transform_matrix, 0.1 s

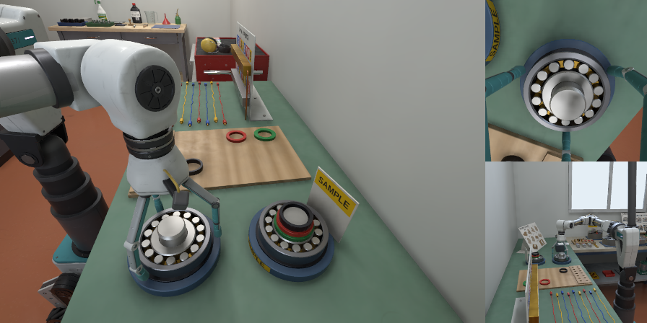R 471 -348 897, 0 1 -100, -100 -7 0, 146, tips 0 -80 200, 69 40 200, -69 40 200. Base. Camera 577 -606 1270, 5 80 -60, 100 -4 3
matrix: 0.067 -0.998 -0.001 0.471 -0.998 -0.067 0.007 -0.348 -0.007 0.000 -1.000 0.897; gripper: 0.146; thumb: 0.000 -0.080 0.200; index: 0.069 0.040 0.200; middle: -0.069 0.040 0.200
base: 0.000 0.000 0.000

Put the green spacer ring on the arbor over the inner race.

matrix: 0.067 -0.998 -0.001 0.471 -0.998 -0.067 0.007 -0.349 -0.007 0.001 -1.000 0.916; gripper: 0.147; thumb: 0.000 -0.079 0.200; index: 0.069 0.040 0.199
